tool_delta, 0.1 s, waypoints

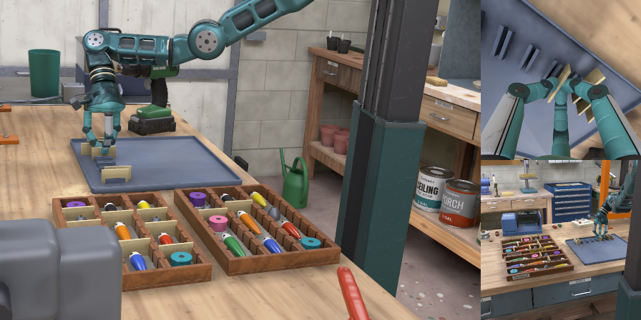R -296 454 1454, 0 100 0, -44 0 90, 0, tips 0 -11 153, 6 3 151, -5 3 152. Base. Camera 490, 2 30 95, 100 -8 0

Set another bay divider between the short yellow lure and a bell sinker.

R501498472500500500523t500524485i474485478m526485478 B500500500
